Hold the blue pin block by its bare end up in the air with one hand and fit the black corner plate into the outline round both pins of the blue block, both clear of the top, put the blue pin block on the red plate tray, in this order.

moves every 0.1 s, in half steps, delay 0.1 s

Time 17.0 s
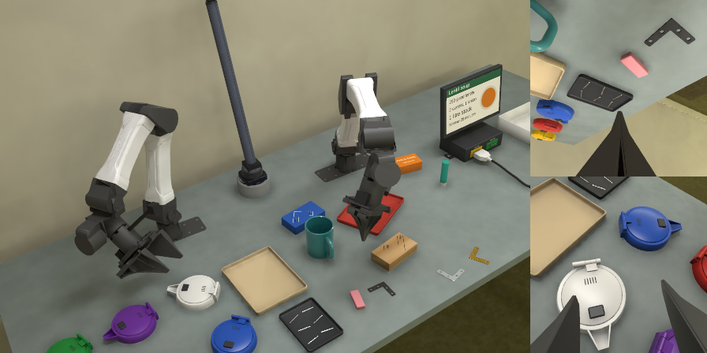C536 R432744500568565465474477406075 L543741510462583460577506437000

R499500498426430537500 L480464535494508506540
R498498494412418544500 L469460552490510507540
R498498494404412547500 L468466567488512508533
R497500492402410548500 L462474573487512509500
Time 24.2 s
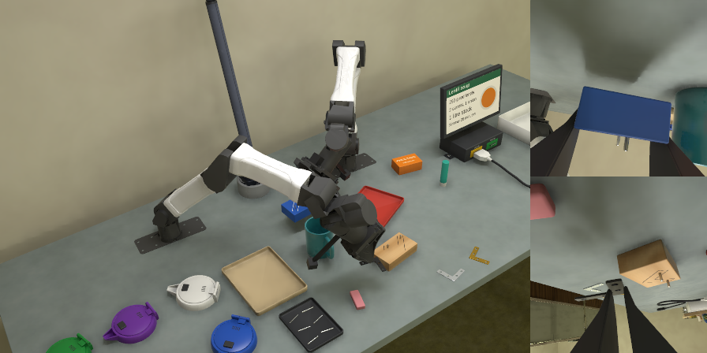C536 R546754512562573526466495594011 L514757572433565463553506416062

R429430600502470503500 L506448484492528506500
R423438604502468503500 L508456483492530506500
R420438604503466501500 L507462481492530506500
R418442608502464499500 L507468481493528507500
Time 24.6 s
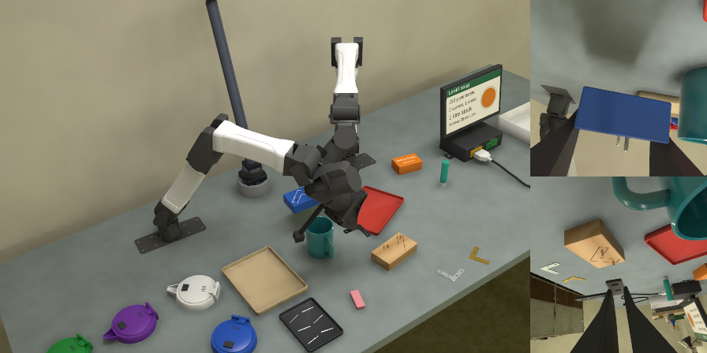C536 R536742527557574536451495587011 L517751572429565474540507409062

R417448610502462499500 L505474482491528508500
R415458614502462499500 L504480485493526507500
R415468614502460499500 L503488486493526507500
R418482612502460499500 L502494484493522507500
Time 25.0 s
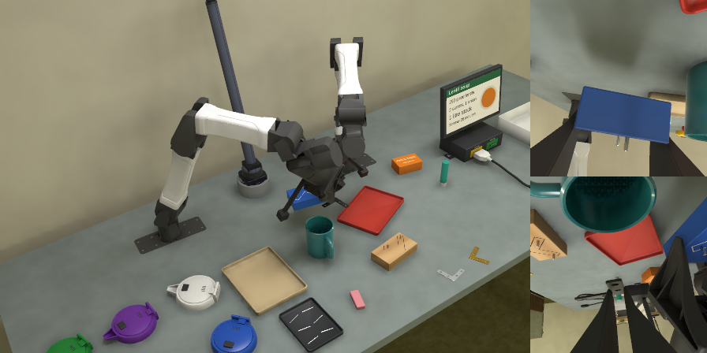C536 R523734544548573548434495575011 L519749571425565485525507403062

R429498603502462499500 L500506486494516509500
R440514590501466497500 L497512488496510508500
R456524578 L498508482
R470524563505484497500 L497500481490502507500
